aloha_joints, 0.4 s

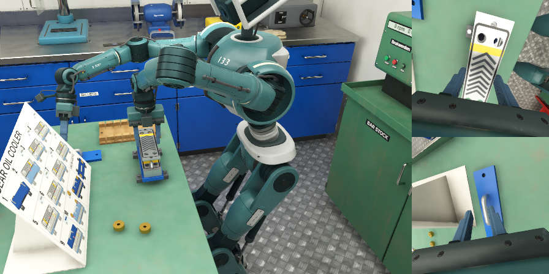R joints 86 18 -92 53 -74 62 30, 643 -57 77, 17 43 -88, 4 -90 -43, 30. L joints 119 19 -122 114 -70 61 -9, 370 55 97, 0 0 -100, -100 1 0, 55. Torso joints 380. Base. Camera 457 1102 750, -22 -82 -52, -97 25 2
[2.086, 0.335, -2.128, 1.994, -1.228, 1.063, -0.153, 0.50, 1.506, 0.306, -1.609, 0.918, -1.293, 1.090, 0.525, 0.28, 0.380, 0.000, 0.000, 0.000]

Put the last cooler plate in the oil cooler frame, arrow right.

[2.075, 0.331, -2.135, 1.994, -1.242, 1.054, -0.150, 0.45, 1.499, 0.293, -1.617, 0.908, -1.301, 1.077, 0.541, 0.28, 0.380, 0.000, 0.000, 0.000]
